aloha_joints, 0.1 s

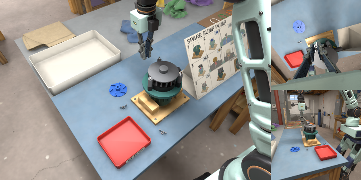R joints -2 31 -7 84 4 64 -12, 576 -31 242, 0 0 -100, 9 -100 0, 12. Torso joints 396. Base. Camera 65 292 724, 57 -30 -76, -50 -87 -3
[-0.032, 0.547, -0.129, 1.471, 0.074, 1.124, -0.202, 0.09, 0.396, 0.000, 0.000, 0.000]

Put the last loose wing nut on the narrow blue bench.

[-0.094, 0.618, -0.107, 1.432, 0.072, 1.087, -0.146, 0.07, 0.396, 0.000, 0.000, 0.000]
